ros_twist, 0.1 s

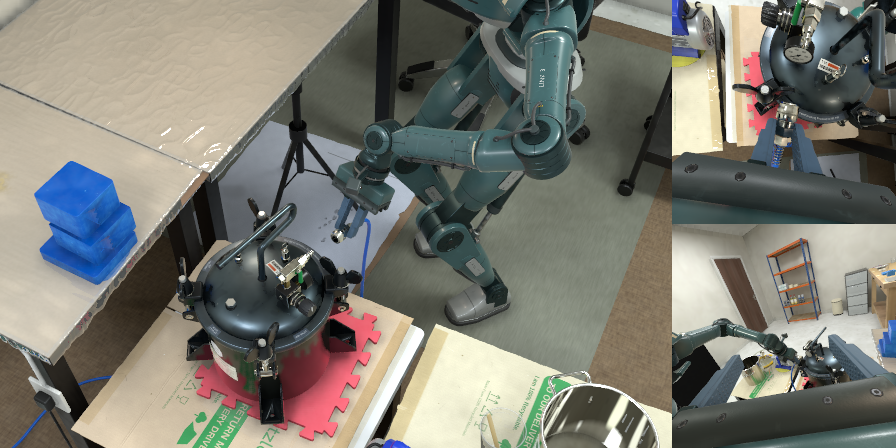R 378 -76 695, 30 95 -7, 95 -30 -8, 110. L 475 341 356, 41 18 -90, 51 -86 7, 21. Camera 791 1343 1633, -18 -61 -77, -95 30 -1

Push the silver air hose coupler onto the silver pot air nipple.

right_twist: {linear: {x: 0.000, y: 0.000, z: 0.000}, angular: {x: 0.00, y: 0.00, z: 0.00}}
right_gripper: {position: 0.110}
left_twist: {linear: {x: 0.085, y: 0.058, z: 0.054}, angular: {x: -0.01, y: -0.02, z: -0.03}}
left_gripper: {position: 0.000}
